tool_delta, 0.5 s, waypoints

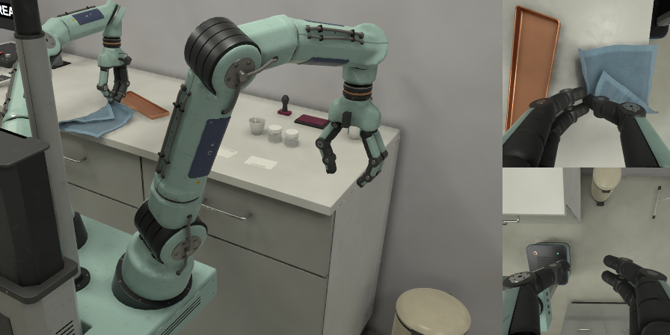R 230 584 1107, 0 100 0, 83 0 -55, 58, tips 0 -41 177, 15 39 178, -15 39 178. L -468 700 1842, -5 99 -9, -50 -11 -86, 0, tips 0 8 174, 15 -8 177, -15 -5 176. Camera 766, 1 46 89, 100 -2 0

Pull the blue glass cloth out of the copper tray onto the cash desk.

R500500500500500500501t500500500i500500500m500500500 L501480523497500500500t500490496i500509496m500507497
